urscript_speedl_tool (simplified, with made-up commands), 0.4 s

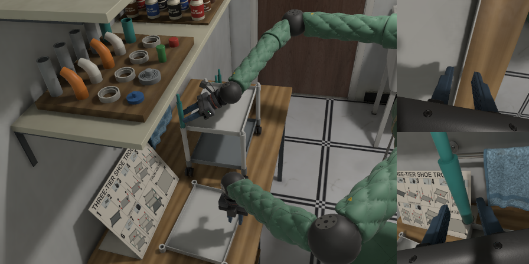R -149 958 1224, -91 41 -8, -9 0 100, 43. L 21 1232 901, 0 100 0, 93 0 -36, 30. Base. Camera 1298, -6 65 76, 100 10 0

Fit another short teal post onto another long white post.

right: speedl(in_tool([-0.069, 0.080, -0.077, -0.13, 0.00, 0.06]), a=5)
right: rq_move(156)
left: speedl(in_tool([0.001, 0.001, -0.001, 0.00, 0.00, 0.00]), a=5)
left: rq_move(187)
set_base([0.000, 0.000, 0.000])
